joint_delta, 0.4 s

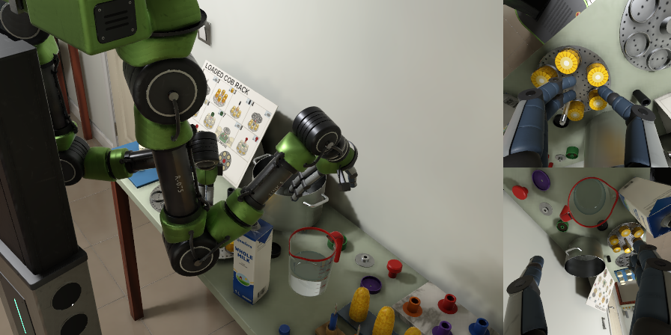R joints 26 -1 138 13 -94 -163, 445 -321 1167, 18 30 -94, -86 50 -1, 126, tips 0 -75 145, 12 74 147, -12 74 147. L joints -46 -4 107 -40 -98 -101, 379 10 967, -1 0 -100, 75 66 0, 31, tips 0 25 145, 12 -24 147, -12 -23 146. Torso joints 785. Base. Camera -398 -859 1902, 61 55 -57, 69 -72 3

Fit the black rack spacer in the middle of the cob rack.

R500500499500500500500t500499500i500500500m500500500 L650558413528626392503t500502501i500499500m500499500 B500500500
